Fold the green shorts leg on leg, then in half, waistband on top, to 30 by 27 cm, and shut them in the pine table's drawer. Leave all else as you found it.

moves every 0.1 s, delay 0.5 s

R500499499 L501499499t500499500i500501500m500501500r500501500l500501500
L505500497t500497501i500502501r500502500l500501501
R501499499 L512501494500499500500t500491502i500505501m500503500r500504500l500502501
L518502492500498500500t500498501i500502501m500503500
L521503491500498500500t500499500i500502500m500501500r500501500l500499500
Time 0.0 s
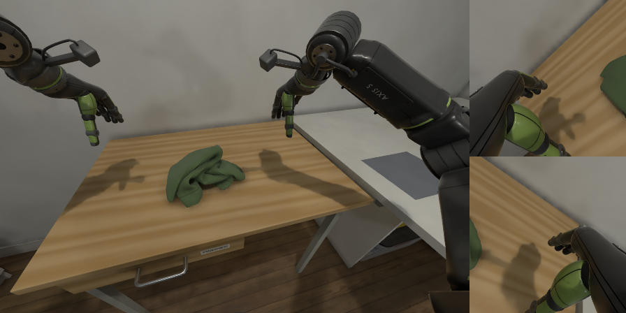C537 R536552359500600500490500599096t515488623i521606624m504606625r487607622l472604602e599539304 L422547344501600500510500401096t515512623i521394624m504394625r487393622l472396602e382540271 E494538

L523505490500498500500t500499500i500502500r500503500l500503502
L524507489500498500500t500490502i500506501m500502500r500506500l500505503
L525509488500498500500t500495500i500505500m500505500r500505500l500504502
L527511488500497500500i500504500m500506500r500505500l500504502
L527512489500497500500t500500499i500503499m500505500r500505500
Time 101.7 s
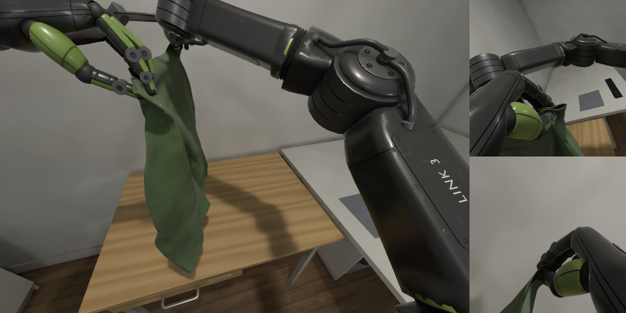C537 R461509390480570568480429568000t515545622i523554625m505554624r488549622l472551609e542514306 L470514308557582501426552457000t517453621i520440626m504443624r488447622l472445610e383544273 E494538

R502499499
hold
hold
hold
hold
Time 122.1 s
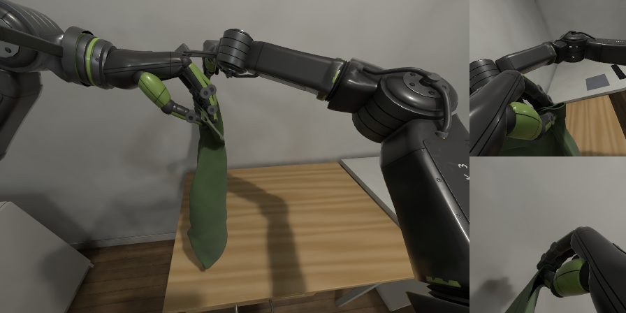C537 R478524396474574563481433571000t515545622i523554625m504554624r488549622l472551609e561521310 L486524311556583494422550461000t516453621i520440626m504443624r488447622l472445610e391549283 E494538

R480490496 L480489495501499499500e492497489
R483491496 L483491496
R491495498 L491495497
R499496499501500500500
L503498499
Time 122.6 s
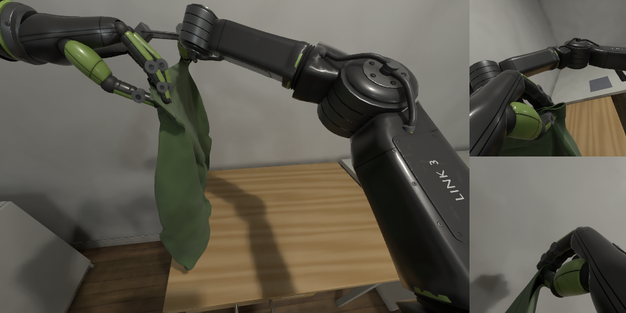C537 R463516394476572564480431570000t515545622i523554625m504554624r488549622l472551609e545517308 L471517309558581495424552461000t516453621i520440626m504443624r488447622l472445610e385548276 E494538

R504499500
hold
B500501500
B499508500
B498518500
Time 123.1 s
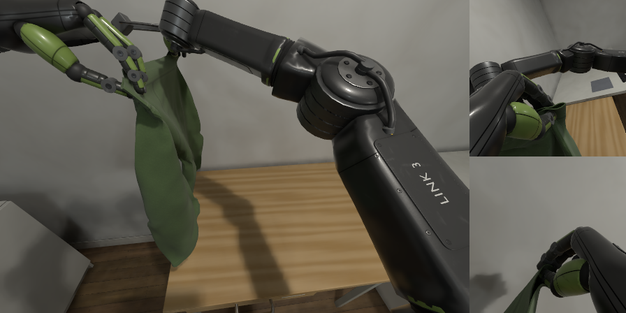C537 R458514394476572565480431569000t515545622i523554625m504554624r488549622l472551609e539517307 L466514309558581496424552461000t516453621i520440626m504443624r488447622l472445610e384547274 E494538

B497530500
B496539500
B495546500
B494550500
B494552500
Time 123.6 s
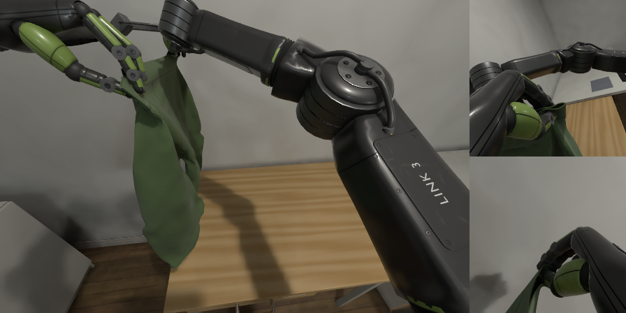C538 R457513394475572565481431569000t515545622i523554625m504554624r488549622l472551609e538517306 L466514309558581496424552461000t516453621i520440626m504443624r488447622l472445610e383547274 E494538

B494551499
B495546499
B495539500
B497530500
B498519500
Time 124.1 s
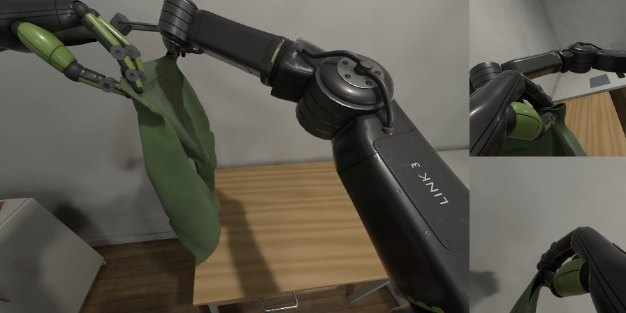C537 R457514394476572565480431569000t515545622i523554625m504554624r488549622l472551609e539517306 L466514309558581496425553461000t516453621i520440626m504443624r488447622l472445610e384547274 E494538

B499508500
hold
hold
hold
hold
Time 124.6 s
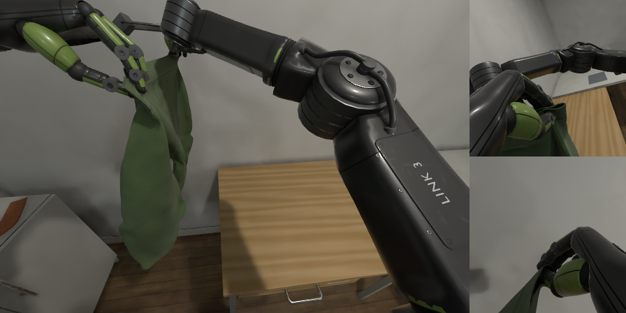C537 R459513394476572565480431569000t515545622i523554625m504554624r488549622l472551609e541517307 L467514309559581496425553461000t516453621i520440626m504443624r488447622l472445610e386547275 E494538

hold
hold
hold
hold
hold
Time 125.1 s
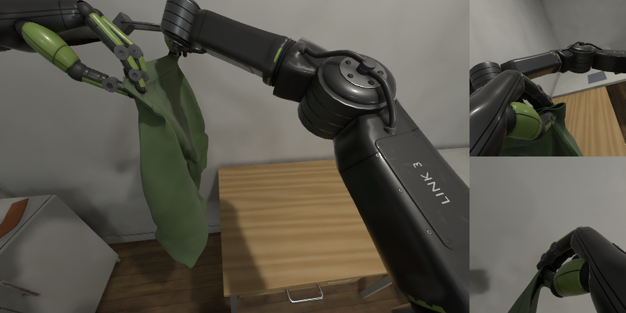C537 R458513394475572565480431569000t515545622i523554625m504554624r488549622l472551609e538517306 L466514309558581496424552461000t516453621i520440626m504443624r488447622l472445610e383547274 E494538

R502498498 L502499499
hold
hold
hold
hold
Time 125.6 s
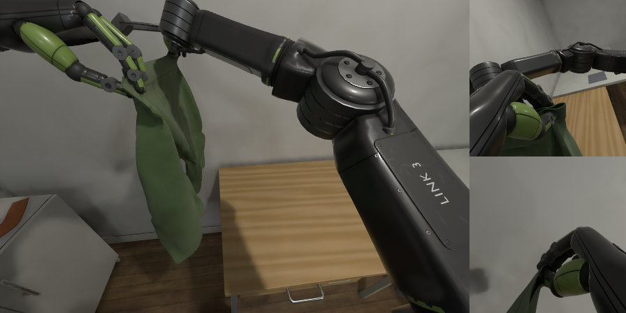C537 R458513394476572565480431569000t515545622i523554625m504554624r488549622l472551609e539517306 L466514309558581496424552461000t516453621i520440626m504443624r488447622l472445610e384547274 E494538

hold
hold
hold
hold
hold
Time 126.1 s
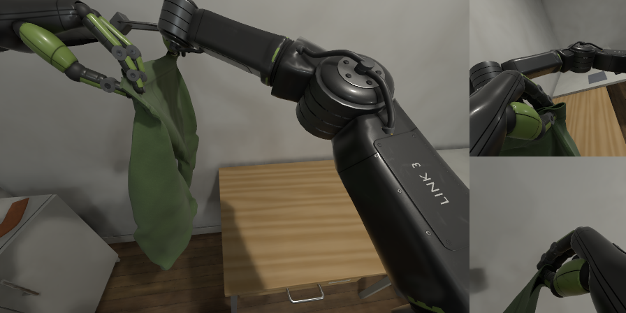C537 R458513394476572565480431569000t515545622i523554625m504554624r488549622l472551609e539517306 L466514309558581496424552461000t516453621i520440626m504443624r488447622l472445610e384547274 E494538

hold
hold
hold
hold
hold
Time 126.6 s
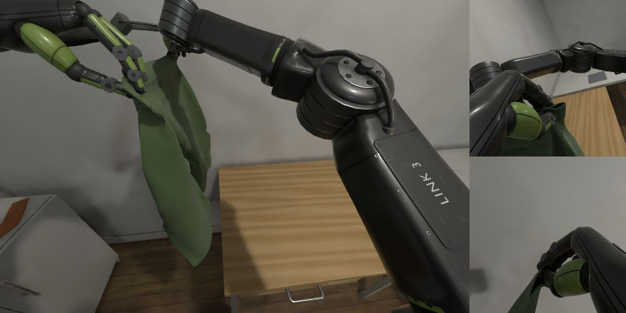C537 R458513394476572565480431569000t515545622i523554625m504554624r488549622l472551609e538517306 L466514309558581496424552461000t516453621i520440626m504443624r488447622l472445610e384547274 E494538

hold
hold
hold
hold
hold
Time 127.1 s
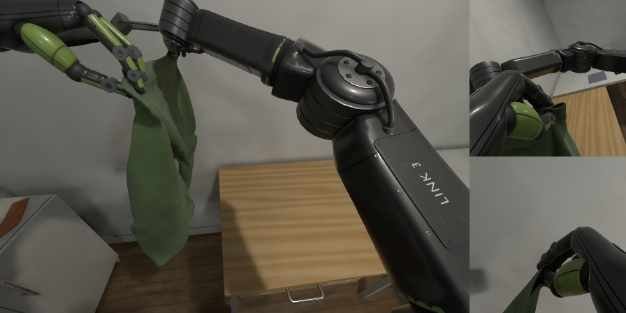C537 R458513394476572565480431569000t515545622i523554625m504554624r488549622l472551609e538517306 L466514309558581496424552461000t516453621i520440626m504443624r488447622l472445610e384547274 E494538

hold
hold
hold
hold
hold
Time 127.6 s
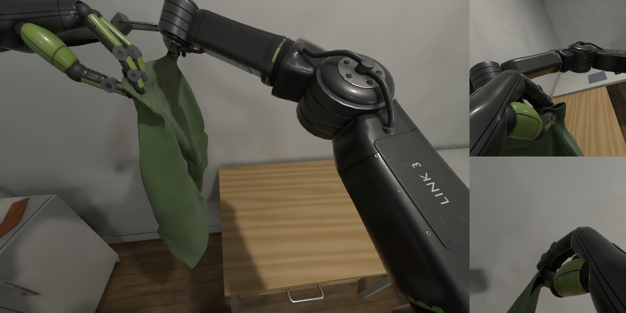C537 R458513394476572565480431569000t515545622i523554625m504554624r488549622l472551609e538517306 L466514309558581496424552461000t516453621i520440626m504443624r488447622l472445610e384547274 E494538

hold
hold
hold
hold
hold
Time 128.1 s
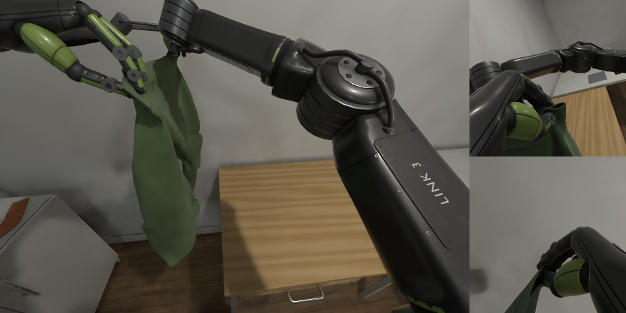C537 R458513394476572565480431569000t515545622i523554625m504554624r488549622l472551609e538517306 L466514309558581496424552461000t516453621i520440626m504443624r488447622l472445610e384547274 E494538

hold
R526499498 L525498502
R553497499 L552496507
R582486504 L580487511e539477538
R584479506 L582479509e544469535
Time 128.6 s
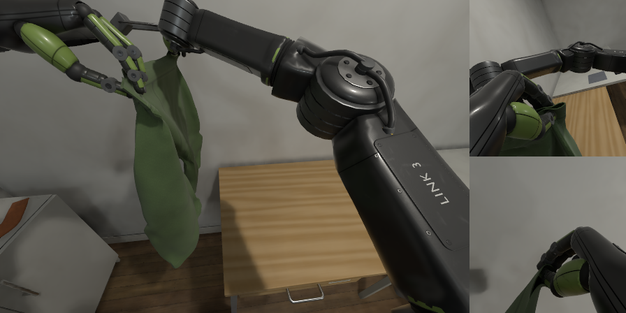C537 R458513394476572565480431569000t515545622i523554625m504554624r488549622l472551609e538517306 L466514309558581496424552461000t516453621i520440626m504443624r488447622l472445610e384547274 E494538

R516490499 L516491499e506493504
R431509490 L433510490e461525468
R411523487 L414522489
R473526493 L475526496
R550511504 L549511505
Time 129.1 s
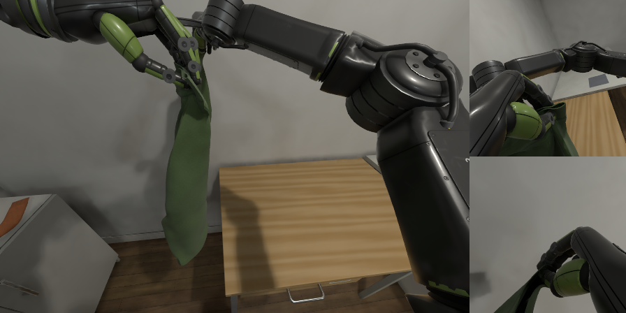C537 R482510395476572566481430569000t515545622i523554625m504554624r488549622l472551609e559515308 L489511312558581495424552461000t516453621i520440626m504443624r488447622l473445610e394542284 E494538

R594477512 L592477510
R564464507 L563464505e532467523
R476485494 L476486493e482501484
R399512484 L401510486e448531456
R421525487 L424523490
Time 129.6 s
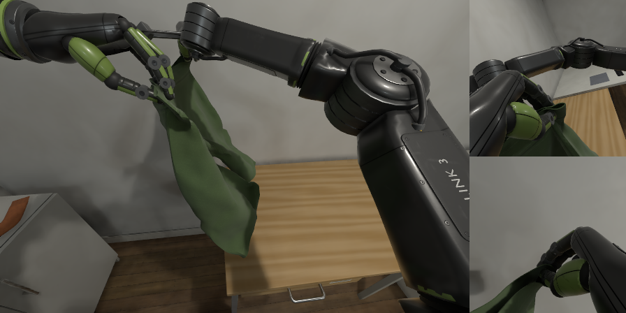C537 R475517394477572565479431569000t515545622i523554625m504554624r488549622l472551609e563517310 L483518312560580496425554460000t516453621i520440626m504443624r488447622l473446610e396546283 E494538

R500526497 L502526500
R575497510 L573499509
R599467513 L596465510
R537470502 L534470500e514479509
R441497489 L440498489e462518469
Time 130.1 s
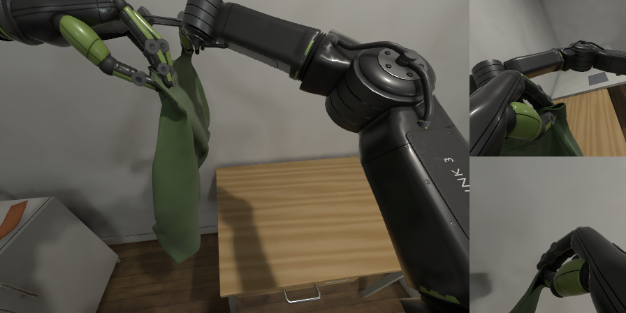C537 R463513393475572565480431569000t515545622i523554625m504554624r488549622l472551609e546515307 L471513310558581497425552460000t516453621i520440626m504443624r488447622l473445610e385544279 E494538

R393519483 L396517486e449535457
R446528490 L449525493e481525484
R531518502 L532517504e517500519
R593484513 L590484510e543472540
R582464510 L579463507e539466530
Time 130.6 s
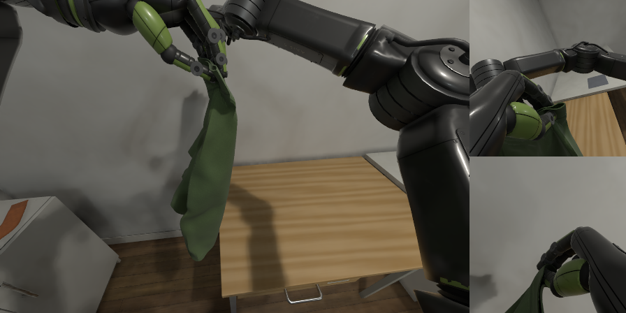C538 R475510394474572565482430569000t515546622i523554625m504554624r488549622l472551609e549514306 L483511311556583496423550461000t516453621i520440626m504443624r488447622l473445610e385542282 E494538

R498478497 L495480496e492496492
R408509485 L407508487e450532459
R411525485e445513506 L413522488e461533466
R485528495 L488526497e498515500
R543511506 L543511505e517498520
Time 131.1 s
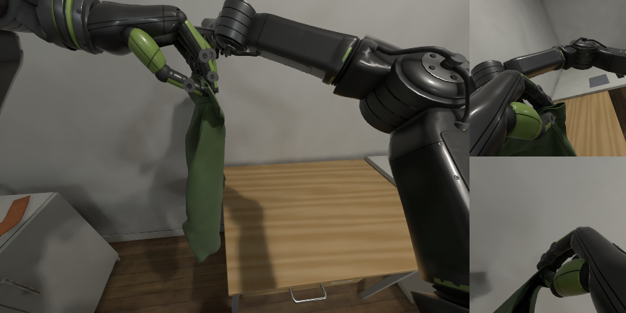C538 R488510396475572565481430569000t515546622i523554625m504554624r488549622l472551609e567514306 L496511313557582495424551461000t516453621i520440626m504443624r488447622l473446610e399538288 E494538

R550488508 L547487505e516487516
R520481502 L518480499
R483489496 L483489492
R460497493 L462496491
R461500496 L462500492
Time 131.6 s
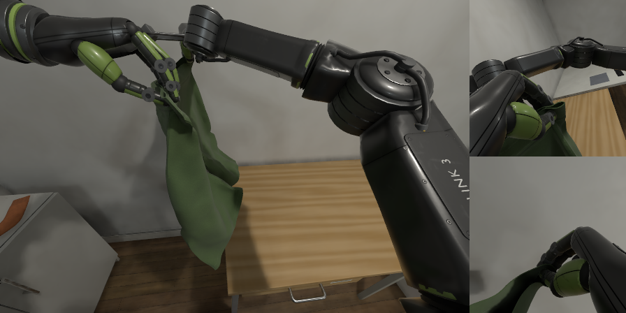C537 R474518394477572565479431569000t515546622i523554625m504554624r488549622l472551609e563517310 L483519312560580496425553460000t516453621i520440626m504443624r488447622l473446610e395547282 E494538

R479500500 L479500496
L499498499
R511499501
hold
L502499497
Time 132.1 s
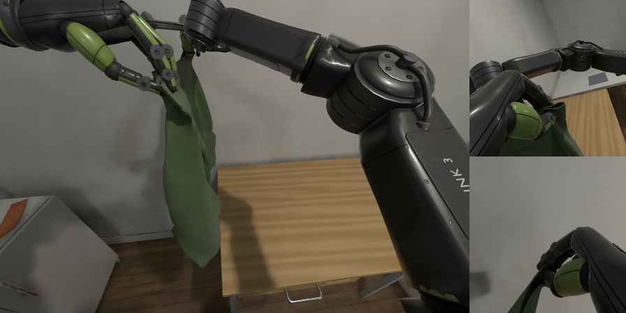C537 R466513394476572565480431569000t515546622i523554625m504554624r488549622l472551609e548516308 L474514310559581496425553460000t516453621i520440626m504443624r488447622l473445610e387546278 E494538

hold
hold
hold
Ri496484493
hold
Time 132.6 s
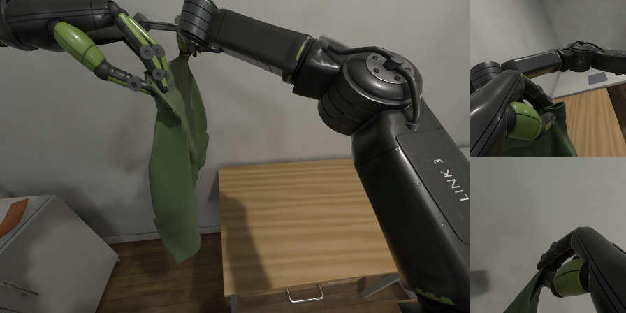C537 R465513394475572565480431569000t515546622i523554625m504554624r488549622l472551609e545516307 L473514310558581496424552461000t516453621i520440626m504443624r488447622l473445610e386546278 E494538

hold
hold
Ri502482493
hold
hold
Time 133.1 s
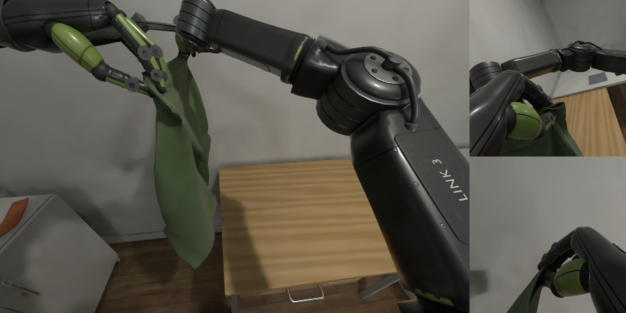C537 R465513394476572565480431569000t513545622i519555625m504554624r488549622l472551609e547516307 L473514310558581496424552461000t516453621i520440626m504443624r488447622l473445610e387546278 E494538

Rt506524488
hold
Rm500492496
Ri503482492
hold
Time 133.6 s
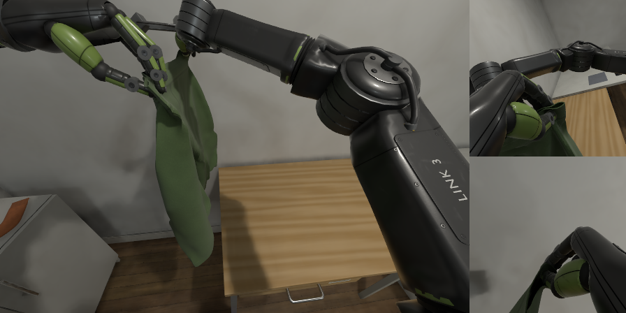C537 R465513394476572565480431569000t512544622i516555626m504555625r488549622l472551609e546516308 L473514310558581496424552461000t516453621i520440626m504443624r488447622l473445610e387546278 E494538

hold
Rt505524488
hold
hold
Rr500499500
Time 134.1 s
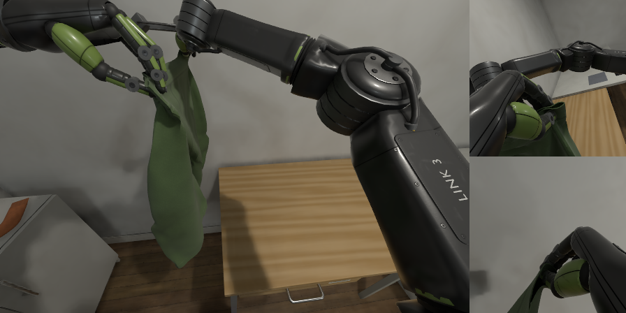C537 R465513394476572565480431569000t514545622i520555626m503554625r488549622l472551609e546516307 L473514309558581496424552461000t516453621i520440626m504443624r488447622l473445610e387546278 E494538

Rt504524488
hold
hold
Rl500499500
hold
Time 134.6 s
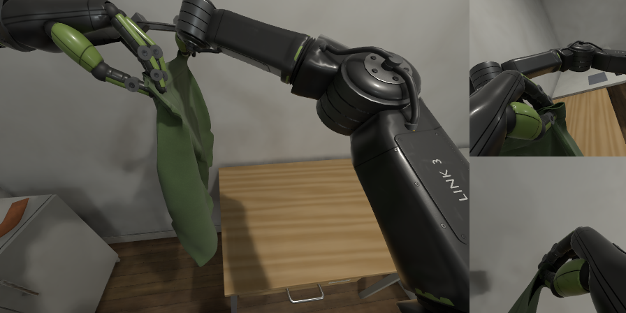C537 R465513394476572565480431569000t515545622i521555626m503554625r488549622l472551609e546516307 L473514309558581496424552461000t516453621i520440626m504443624r488447622l473445610e387546278 E494538

hold
hold
hold
hold
hold
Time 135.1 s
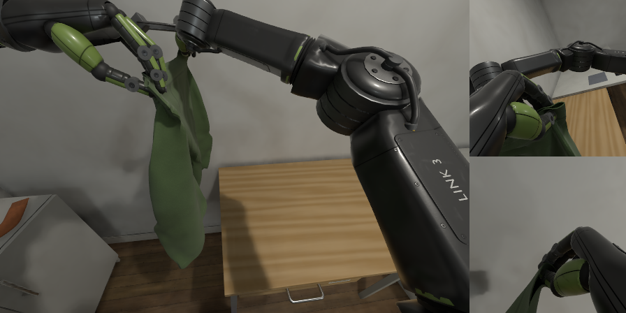C537 R465513394476572565480431569000t515545622i521555626m503554625r488548622l472551609e546516307 L473514309558581496424552461000t516453621i520440626m504443624r488447622l473445610e387546278 E494538

hold
hold
hold
hold
hold
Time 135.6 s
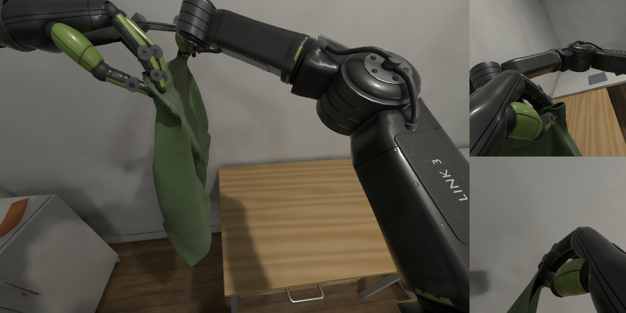C537 R465513394476572565480431569000t515545622i521555626m503554625r488548622l472550609e546516307 L473514309558581496424552461000t516453621i520440626m504443624r488447622l473445610e387546278 E494538

hold
hold
hold
hold
hold
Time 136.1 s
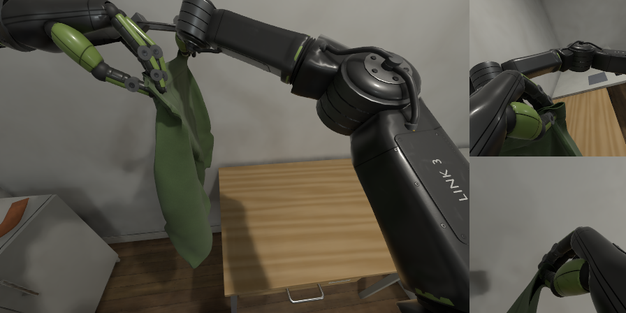C537 R465513394476572565480431569000t515545622i521555626m503554625r488548622l472550609e546516307 L473514309558581496424552461000t516453621i520440626m504443624r488447622l473445610e387546278 E494538

hold
hold
hold
hold
hold
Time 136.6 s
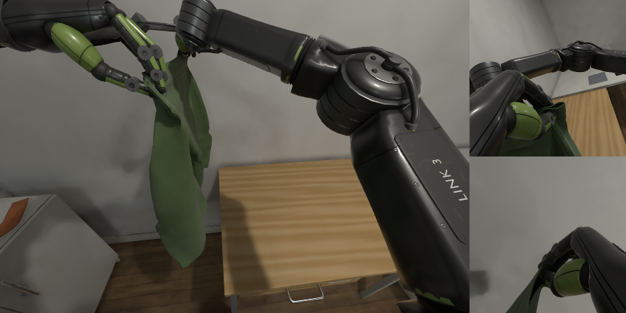C537 R465513394476572565480431569000t515545622i521555626m503554625r488548622l472550609e546516307 L473514309558581496424552461000t516453621i520440626m504443624r488447622l473445610e387546278 E494538

hold
hold
hold
hold
hold
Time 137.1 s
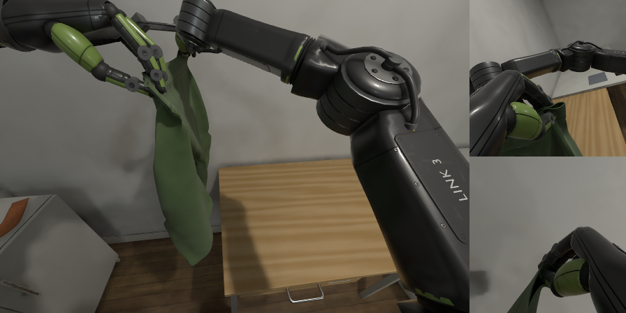C537 R465513394476572565480431569000t515545622i521555626m503554625r488548622l472550609e546516307 L473514309558581496424552461000t516453621i520440626m504443624r488447622l473445610e387546278 E494538

hold
hold
hold
hold
hold
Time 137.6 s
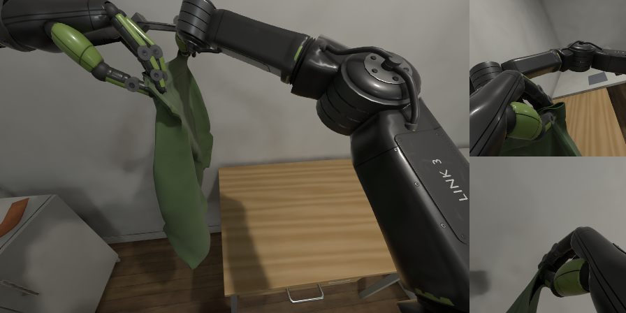C537 R465513394476572565480431569000t515545622i521555626m503554625r488548622l472550609e546516307 L473514309558581496424552461000t516453621i520440626m504443624r488447622l473445610e387546278 E494538

hold
hold
hold
hold
hold
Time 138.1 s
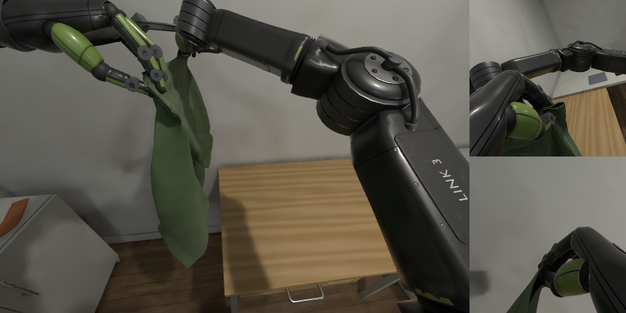C537 R465513394476572565480431569000t515545622i521555626m503554625r488548622l472550609e546516307 L473514309558581496424552461000t516453621i520440626m504443624r488447622l473445610e387546278 E494538

hold
hold
hold
hold
R497504499 L498504498
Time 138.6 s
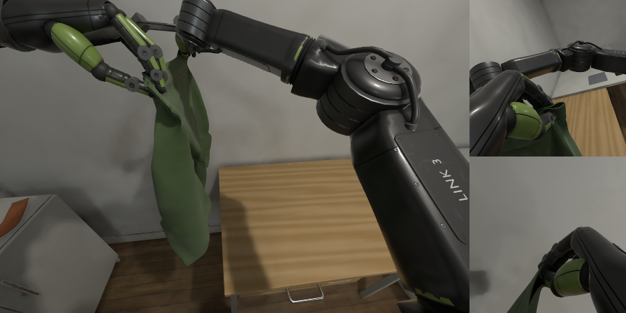C537 R465513394476572565480431569000t515545622i521555626m503554625r488548622l472550609e546516307 L473514309558581496424552461000t516453621i520440626m504443624r488447622l473445610e387546278 E494538

R493510500499500500500 L493510498
R490514500 L490513498
R489514499 L489514498500500501500
R490516499499500499500 L490515498
R492517499 L492517498
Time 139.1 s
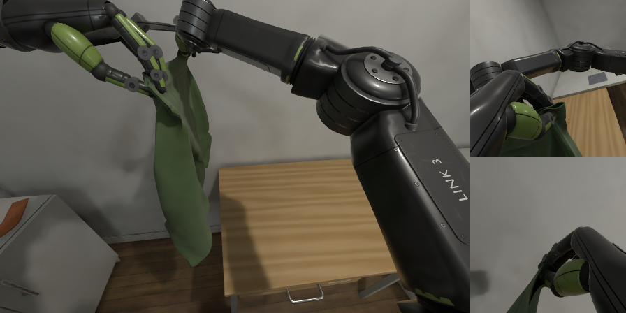C537 R464514394476572565480431569000t515545622i521555626m503554625r488548622l472550609e546516308 L473515309558581496424552461000t516453621i520440626m504443624r488447622l473445610e386547277 E494538

R495518499499500500500 L495519498499501501500e492509489
R497520499498500500500 L498520498499501502500e494510490
R500522500498500500500 L500522499e497511494
R501524500498500500500 L502523499499501502500e496512493
R502526500497500499500 L502525499499501503500
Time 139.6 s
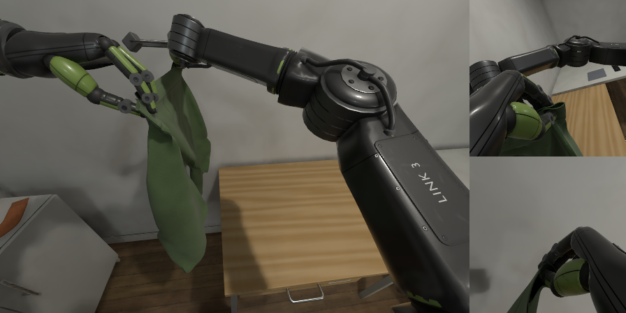C537 R458523394477574563479432571000t515545622i521555626m503554625r488548622l472550609e541520309 L467523310558581496424552461000t516453621i520440626m504443624r488447622l473445610e382553272 E494538

R502526499497500499500 L502526498499501503500
R502528499497500500500 L501529498499502503500
R502529499496500500500 L501530498499502503500
R502531500496500500500 L502531499498501503500
R503532500496500500500 L502531499498501503500
